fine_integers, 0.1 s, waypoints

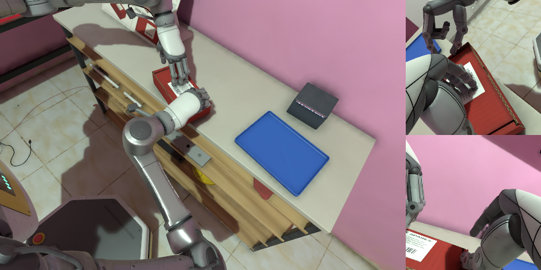R 592 -84 848, 74 8 -67, 66 -27 70, 16, tips 15 29 134, 16 74 135, 7 47 81, -11 43 72. L 624 81 841, 4 13 -99, 27 95 13, 82, tips 11 -2 133, 25 -101 135, 5 -100 136, -12 -101 131. Base. Camera 230 -359 1372, 45 30 -84, 66 -75 9
59213,-8415,84806,19933,15659,9619,1555,1503,2885,13374,1624,7397,13534,660,4722,8052,-1082,4301,7160,62423,8094,84095,4332,30875,2079,8231,1064,-175,13339,2521,-10092,13547,524,-9959,13580,-1173,-10149,13104,0,0,0

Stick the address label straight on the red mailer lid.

59281,-8496,83974,19936,15615,9552,1951,1438,2502,13471,1593,7445,13541,652,4717,8056,-1083,4294,7161,60763,3893,83332,4337,31011,2355,8870,1067,-161,13337,2499,-10067,13546,871,-11339,13521,-1168,-10164,13103,41,-6,0
